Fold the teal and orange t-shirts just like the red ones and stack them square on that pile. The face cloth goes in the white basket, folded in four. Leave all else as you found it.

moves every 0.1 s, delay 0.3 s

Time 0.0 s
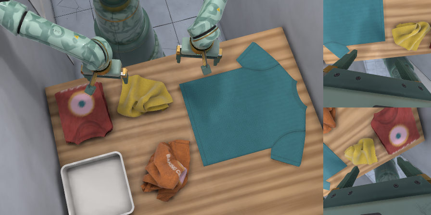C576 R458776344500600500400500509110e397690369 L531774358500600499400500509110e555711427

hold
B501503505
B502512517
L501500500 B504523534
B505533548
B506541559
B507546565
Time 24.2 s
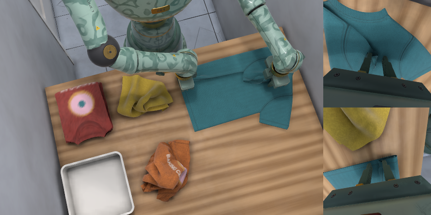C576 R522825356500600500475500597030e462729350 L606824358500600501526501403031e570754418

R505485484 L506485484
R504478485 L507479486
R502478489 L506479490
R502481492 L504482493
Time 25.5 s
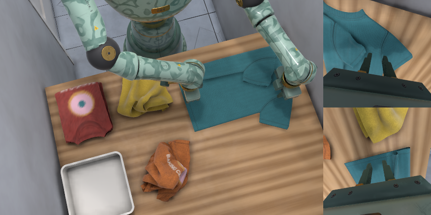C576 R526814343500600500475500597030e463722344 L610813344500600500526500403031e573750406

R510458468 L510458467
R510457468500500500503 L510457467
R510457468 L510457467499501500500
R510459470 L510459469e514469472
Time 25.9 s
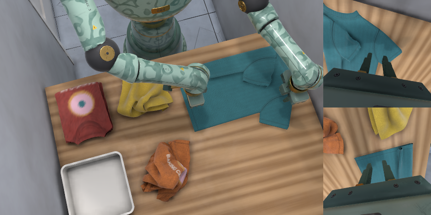C576 R528802334500600500475500597030e464715340 L613802335500600500526500403031e575745397

R508466476 L509466475e513472478
R507475482 L506475482500500499500
R503487491 L503487491
hold
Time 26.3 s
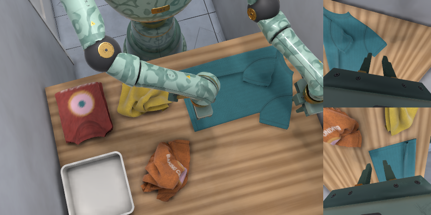C576 R532787322500600500475500597033e466704337 L616787323500600500525500403031e579733384

L500499500
R500500500
hold
hold
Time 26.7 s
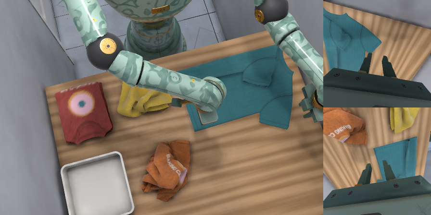C576 R534778316500600500475500597033e468700336 L618778317500600500525500403031e581727379

hold
R500503501e500504500 L500503500e499503498
R500509501e500508499 L500508500e496508496
R500516501e500512497 L499515500e493516495
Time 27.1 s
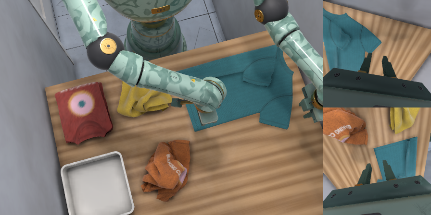C576 R534778315500600500475500597033e468700336 L618778317500600500525500403031e581727379

R500520500e501516497 L499521500e493521495
R500525500e502520497 L500526500e494523495
R500526500e502521497 L500527501e495523495
R499523500e500520496 L499523501e494523495
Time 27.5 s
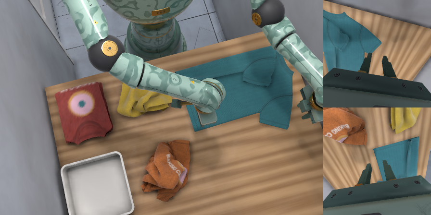C576 R534783316500600500475500597033e469703336 L618783317500600500525500403031e580730378

R500520500e500518496 L500519500500500500500e495522496
R499521500e500519495 L500520500e495522495
R500520501e500519495 L500520500e495523495
R500520500e499519495 L500520500e494523495
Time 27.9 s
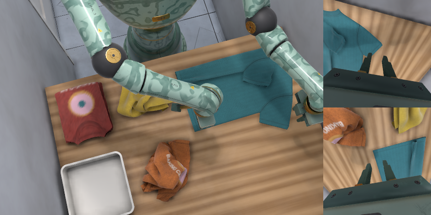C576 R534793316500600500475500597033e469711335 L618794317500600500525500403031e577740377

R500519500e500518495 L500519500e494523495
R499520500e500519494 L499520500e494523495
R499520501e499519494 L500520500e494523495
R500521501e500519494 L500521501e493523494
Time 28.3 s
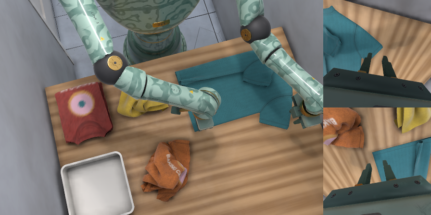C576 R534802316500600500475500597033e469719333 L618802317500600500525500403031e575749375

R500520500e500518494 L500520501e493522494
R500519500e500518494 L499519501e493522494
R500519500e500518493 L499519500e492521493
R500518500e500517493 L500518500e491520491
